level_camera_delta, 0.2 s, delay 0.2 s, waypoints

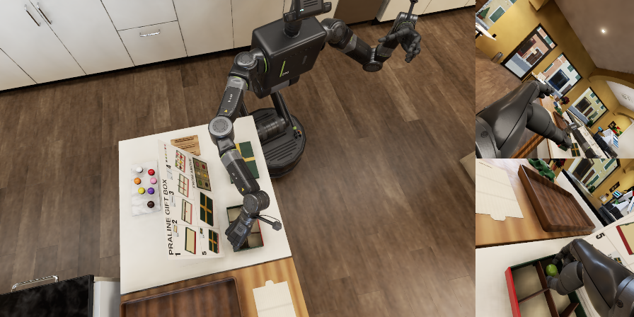R -31 1064 154, -5 100 -6, -60 -8 -79, 16, tips 14 25 124, 15 68 126, 6 45 65, -10 42 57, -22 41 52. L 542 708 780, -84 -5 -54, -53 25 81, 96, tips 15 12 123, 21 -106 124, 4 -106 125, -13 -107 122, -28 -104 102. Base. Camera 1940, -3 90 43, 100 4 0

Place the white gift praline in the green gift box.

R500480500499500500501t500499500i500502500m500499506r500499504l500499504 L500500500499500500500 B500500500
